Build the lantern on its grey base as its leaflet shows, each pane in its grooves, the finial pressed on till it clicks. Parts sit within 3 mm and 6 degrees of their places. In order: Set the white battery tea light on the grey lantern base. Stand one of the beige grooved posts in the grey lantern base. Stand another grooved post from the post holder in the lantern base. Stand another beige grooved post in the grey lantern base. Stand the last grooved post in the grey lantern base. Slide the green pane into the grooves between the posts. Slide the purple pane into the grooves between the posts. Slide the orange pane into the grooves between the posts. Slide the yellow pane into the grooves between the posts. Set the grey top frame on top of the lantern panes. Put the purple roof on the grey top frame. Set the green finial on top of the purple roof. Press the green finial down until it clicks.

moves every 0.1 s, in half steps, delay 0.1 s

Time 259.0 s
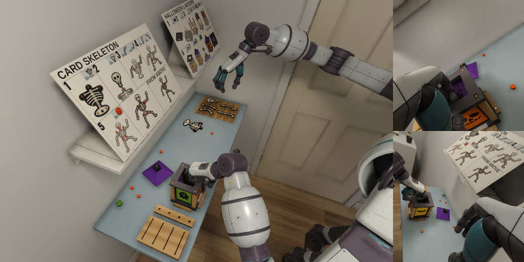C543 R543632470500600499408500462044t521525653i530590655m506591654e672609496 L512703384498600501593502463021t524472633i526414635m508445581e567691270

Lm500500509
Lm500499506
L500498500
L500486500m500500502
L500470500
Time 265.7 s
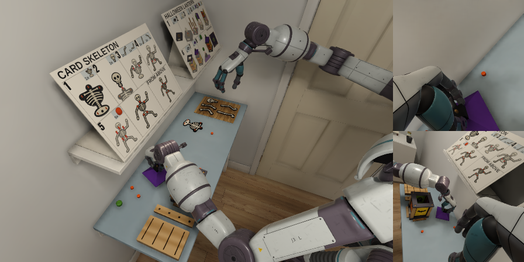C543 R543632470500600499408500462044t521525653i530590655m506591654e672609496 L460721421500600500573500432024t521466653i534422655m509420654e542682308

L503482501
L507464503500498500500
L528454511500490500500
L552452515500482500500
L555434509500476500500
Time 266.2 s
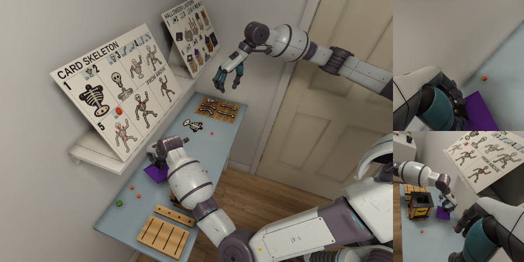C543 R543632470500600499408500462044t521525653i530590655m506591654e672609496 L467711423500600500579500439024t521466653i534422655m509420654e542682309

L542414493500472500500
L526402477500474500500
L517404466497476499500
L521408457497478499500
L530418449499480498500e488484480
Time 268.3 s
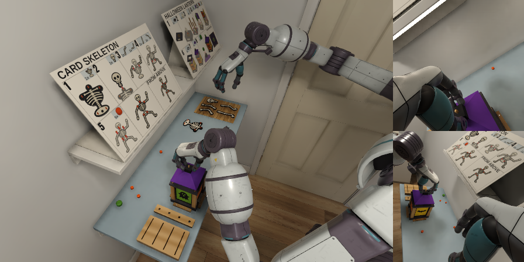C543 R543632470500600499408500462044t521525653i530590655m506591654e672609496 L500682390500600500594499465024t521466653i534422655m509421654e550685285

L500508500
L500508500
L500510500
L500508500
L500508500
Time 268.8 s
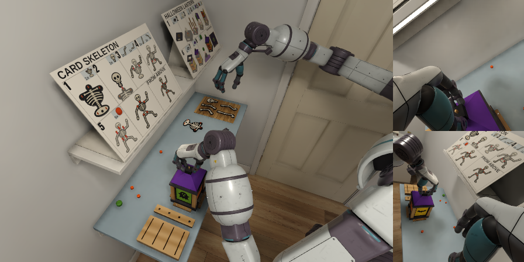C543 R543632470500600499408500462044t521525653i530590655m506591654e672609496 L500684390500600500594499465024t521466653i534422655m509421654e552686284

L500510500
L502510499
hold
L500500500
hold
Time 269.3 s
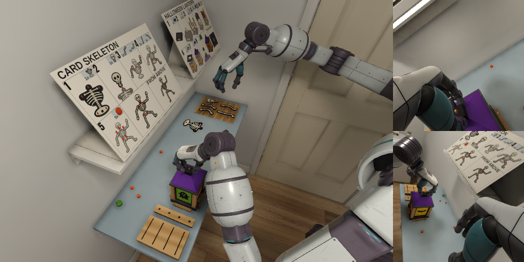C543 R543632469500600499408500462044t521525653i530590655m506591654e672609496 L500686390500600500594500465024t521466653i534422655m509421654e552686284

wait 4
Lt502484496i499509498m500507498
Lt500496499i500502499m500502499
Lt500501500i500499500m500499500
hold
Lt500501500i500499500m500499500
Li500499500m500499500
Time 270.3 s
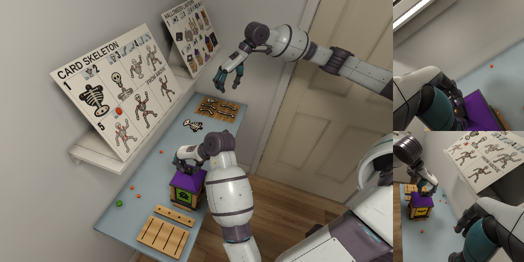C543 R543632470500600499408500462044t521525653i530590655m506591654e672609496 L500686390500600500594499465029t521469653i534419655m509418655e552686284

Lt500503500i500496500m500496500
Lt500507500i499490500m500492500
Lt500506500i500492500
Lt500502500
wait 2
L500494500
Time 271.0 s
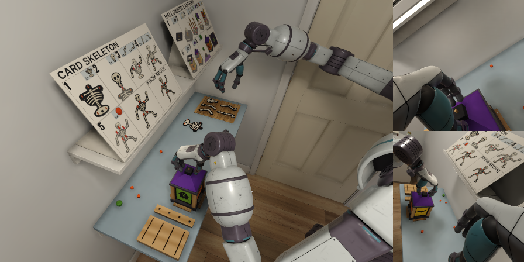C543 R543632470500600499408500462044t521525653i530590655m506591654e672609496 L500686390500600500594499465042t521473653i534411655m509411655e552686284

L500478500
L495464496500504500500
L476462487500512500500
L453476477498520501500
L436504471497528502500
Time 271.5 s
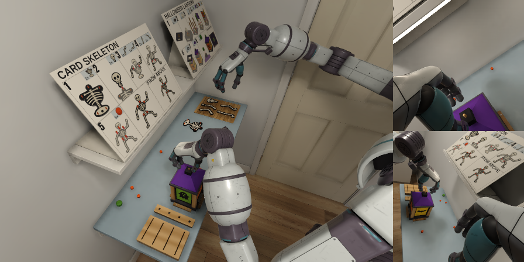C543 R543632470500600499408500462044t521525653i530590655m506591654e672609496 L495679388500600499590500457042t521473653i534411655m509411655e548682282

L427530472497536502500
L425546473497538502500
L427554476498538504500
L429558480499536505500
L429558480499536505500
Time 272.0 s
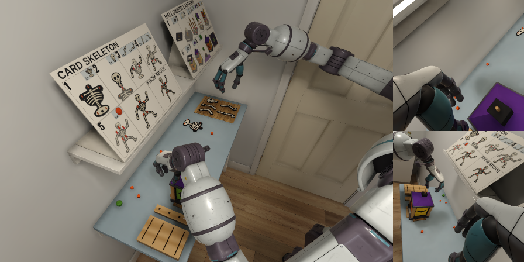C543 R543632470500600499408500462044t521525653i530590655m506591654e672609496 L474692381496600496568500427042t521473653i534411655m509411655e547675271

L431562479498538504500
L431562479498538504500
L430562482499536505500
L429560483499536505500
L429558483499538505500e482492525
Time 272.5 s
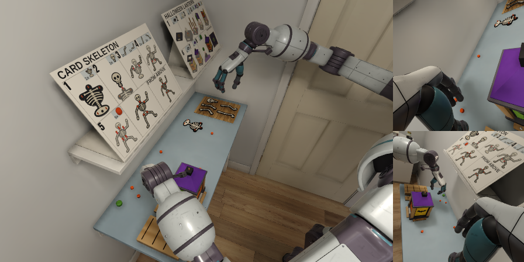C543 R543632469500600500408500462044t521525653i530590655m506591654e672609496 L457706377491600495542499409042t521473653i534411655m509411655e542669270

L425554485500538504500e478496537
L424552487500536504500e473494547
L421546490499536505500e466490560
L415534495500536507500
L415528498499534505500
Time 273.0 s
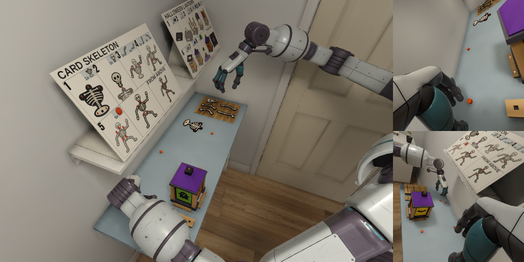C543 R543632469500600500408500462044t521525653i530590655m506591654e672609496 L436719374486599500508501400042t521473653i534411655m509411655e534667285

L423522500499532505500
L436516502499526505500
L457518503499518505500
L478518502498510504500
hold
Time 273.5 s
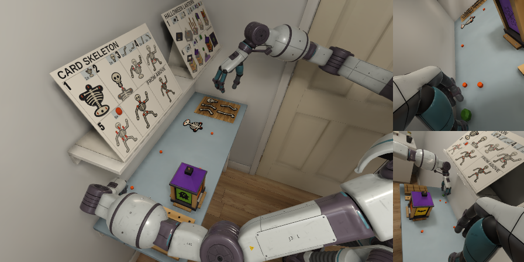C543 R543632470500600499408500462044t521525653i530590655m506591654e672609496 L421724375483599503487501401042t521473653i534411655m509411655e525659306

hold
L499500498
hold
hold
hold
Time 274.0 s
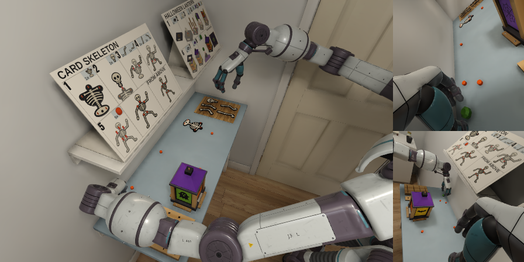C543 R543632470500600499408500462044t521525653i530590655m506591654e672609496 L421725375483598503487500401042t521473653i534411655m509411655e524659306

L499504503
L499506505
L500508507
L499508505
L498510504
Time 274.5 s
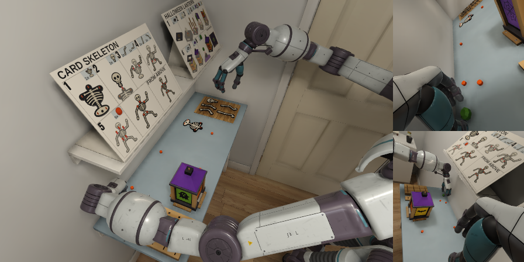C543 R543632470500600499408500462044t521525653i530590655m506591654e672609496 L421727377483598502487500401042t521473653i534411655m509411655e524659308

L498510504
L499510503
L500510500
L502510499
L500510500
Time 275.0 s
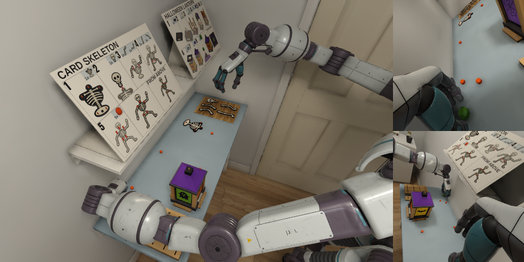C543 R543632470500600499408500462044t521525653i530590655m506591654e672609496 L421729377483598503487500401042t521473653i534411655m509411655e524659309

L500510500
L500510500
L500512500
L500510500
L500510500
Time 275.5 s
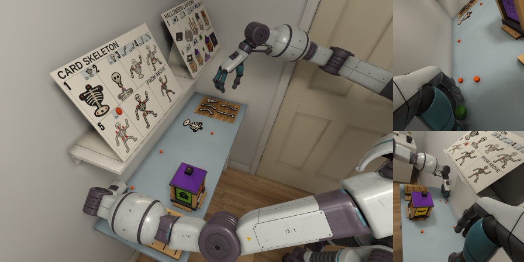C543 R543632470500600499408500462044t521525653i530590655m506591654e672609496 L421732377483598503487500401042t521473653i534411655m509411655e524659311

L500510500
L500510500
L500500500
Li500499500
L499500498
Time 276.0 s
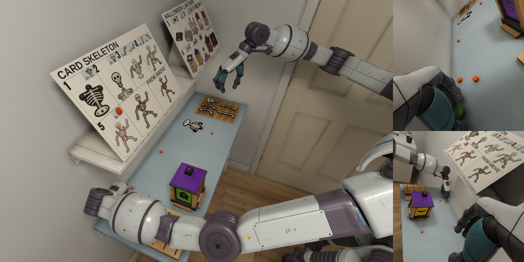C543 R543632470500600499408500462044t521525653i530590655m506591654e672609496 L421733377483598503487500401042t521473653i534411655m509411655e524659311

L499500498
hold
Li500501500
Lt500496500i500503500m500503500
Lt500494500i500506500m500505500
Li500506500m500505500
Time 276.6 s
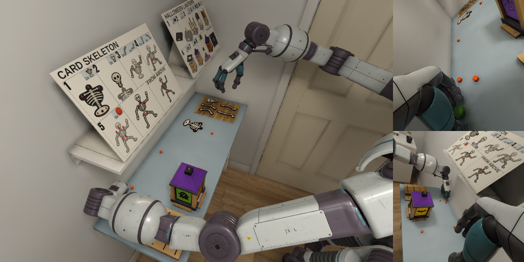C543 R543632470500600499408500462044t521525653i530590655m506591654e672609496 L421732377483598503487500401036t521470653i534413655m509413655e524659311

Lt500495500i500506500m500506500
Lt500496500i500506500m500506500
Lt500496500i500506500m500506500
Lt500496500i500506500m500506500
Lt500495500i500506500m500506500
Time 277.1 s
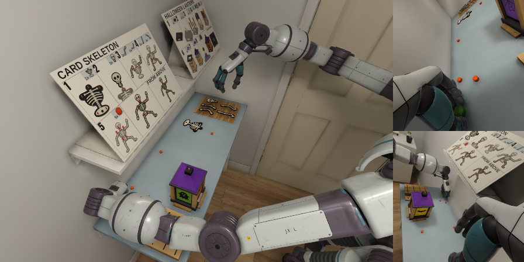C543 R543632470500600499408500462044t521525653i530590655m506591654e672609496 L421732377483598503487500401022t521464653i534422655m509421655e524659311

Lt500499500i500502500m500501500
Lt500493498i499503499m500503498
Lt501486496i499506498m500506497
Lt502481494i498508497m499509496
Li498509497
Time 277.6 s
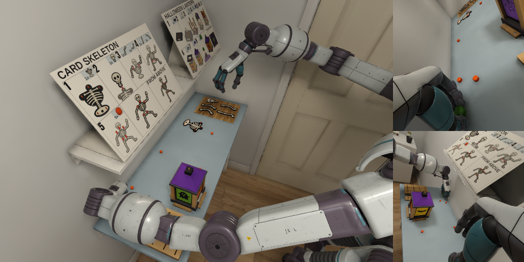C543 R543632470500600499408500462044t521525653i530590655m506591654e672609496 L421732377483598503487500401018t522462653i534424655m509423655e524659311

Lt501482495i498510497m499510496
hold
hold
L500482500
L504466500500498500500
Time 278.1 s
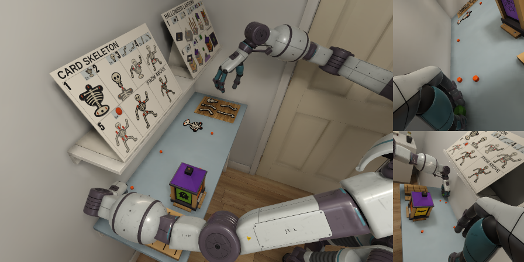C543 R543632470500600499408500462044t521525653i530590655m506591654e672609496 L421732377483598502487500401018t522462653i533424655m508424654e524659311

L525462499500490500500e516516434
L551474499502482499500e531532404
L569474498502476499500
L581466502502472499500
L587454508503472501500
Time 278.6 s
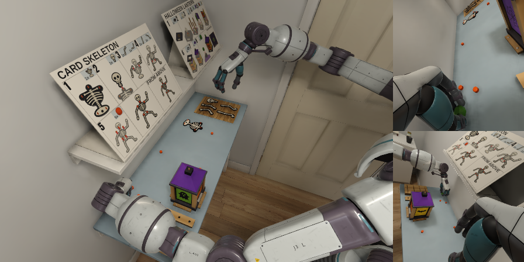C543 R543632469500600499408500462044t521525653i530590655m506591654e672609496 L432724376483598499502499400018t522462653i533424655m508424654e532665286

L588444514503472501500
L586436518502472499500
L581430518502472499500
L580430519502474499500
L577428519501474497500
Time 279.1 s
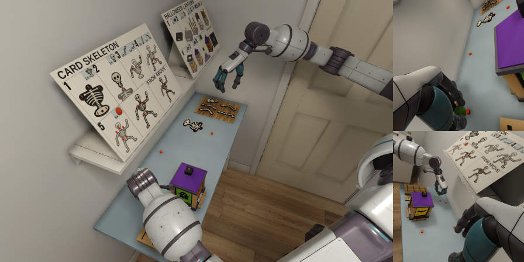C543 R543632470500600499408500462044t521525653i530590655m506591654e672609496 L457705380482598495531500405018t522462653i533424655m508424654e539664268

L575428520501474497500e509502488
L574428521501474497500
L576430521501474497500
L578430520500476500500
L580432519500478500500
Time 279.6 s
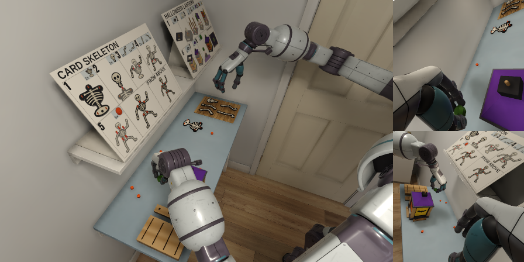C543 R543632470500600499408500462044t521525653i530590655m506591654e672609496 L477686385485598492553501415018t522462653i533424655m508424654e541664266

L582436523499478498500
L582448523499482498500
L578468520499490498500
L566488516
L544504511
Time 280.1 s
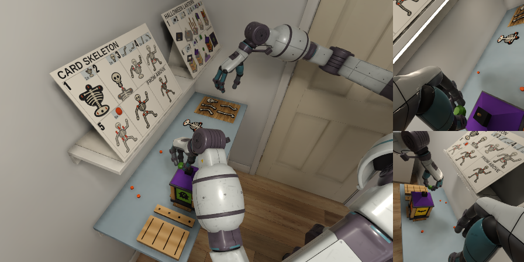C543 R543632470500600499408500462044t521525653i530590655m506591654e672609496 L498674389486598490564501423018t522462653i533424655m508424654e539666271

L523510507499500498500
hold
L501502502499500498500
hold
Lt500482495m500508497
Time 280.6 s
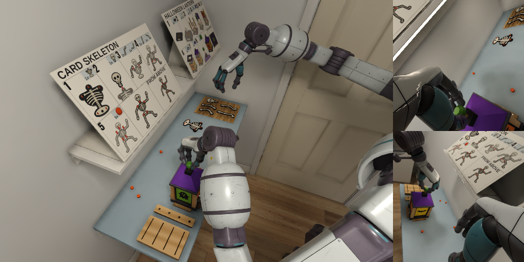C543 R543632470500600499408500462044t521525653i530590655m506591654e672609496 L501675390487599489564500423018t522462653i533424655m508424654e540667272

L499502498
L499506498
L499510498
L499512498
L499512498
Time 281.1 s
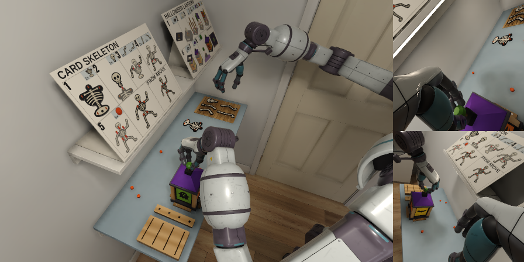C543 R543632470500600499408500462044t521525653i530590655m506591654e672609496 L501677390487599489564500423018t521462653i533424655m509424655e540668271

L500510500
L500510500
L500512500
L500512500
L500512500
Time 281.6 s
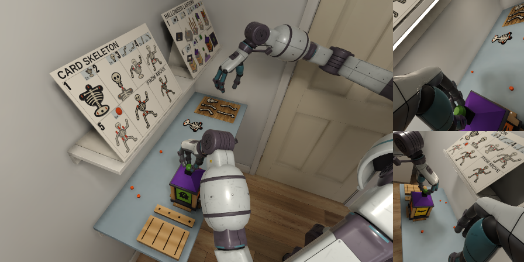C543 R543632470500600499408500462044t521525653i530590655m506591654e672609496 L501680390487599489564500423018t521462653i533424655m509424655e542669270

L500508500
L500500500
hold
hold
hold
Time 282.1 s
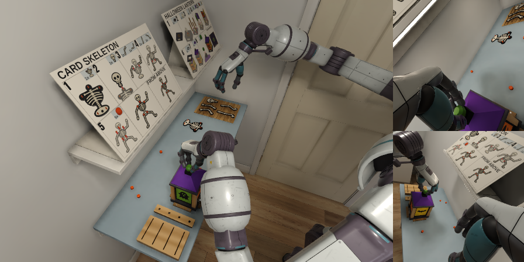C543 R543632470500600499408500462044t521525653i530590655m506591654e672609496 L501680390487599489564500423018t521462653i533425655m509424655e542669270

hold
hold
Lt501486496i499508497m500507497
Lt500494499i500503499m500503499
Lt500501500i500499500m500499500
hold
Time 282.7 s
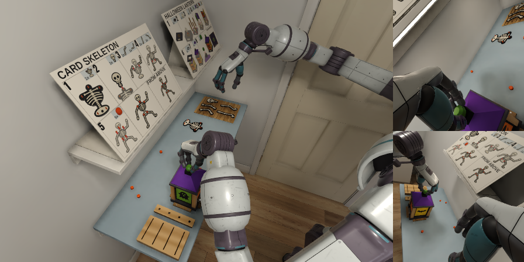C543 R543632470500600499408500462044t521525653i530590655m506591654e672609496 L501680390487599489564500423021t520464653i534423655m509422655e542669270

Li499499500m500499500
Lt500501500i500499500m500499500
Lt500502500i500497500m500498500
Lt501506500i500492500m500493500
hold
Lt501502500i500496500m500497500
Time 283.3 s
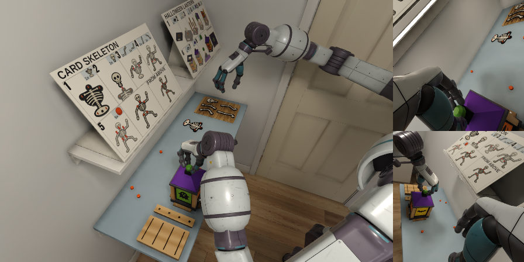C543 R543632470500600499408500462044t521525653i530590655m506591654e672609496 L501681390487599489564500423030t521468653i533418655m509417655e542669270

L500498500
L500486500
L500472500t500499500
L501466495
L503468489
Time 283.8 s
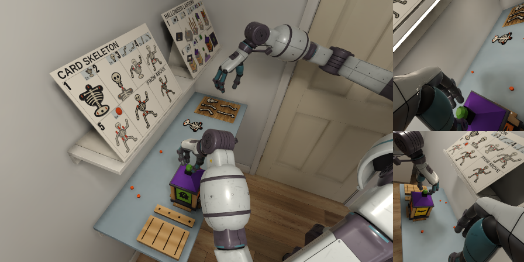C543 R543632470500600499408500462044t521525653i530590655m506591654e672609496 L501677390487599489564500423033t521469653i534415655m509416655e540667271

L505480478
L506492468
L506504471
L502508480
L501512490
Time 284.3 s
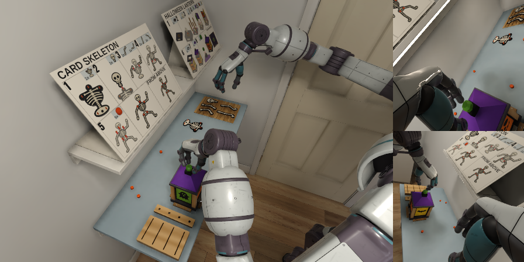C543 R543632469500600499408500462044t521525653i530590655m506591654e672609496 L502674383487599489564500423032t521468653i534415655m509416655e542665265

L501514497
L501514502
L500518500
L500524500
L500528500i501499500
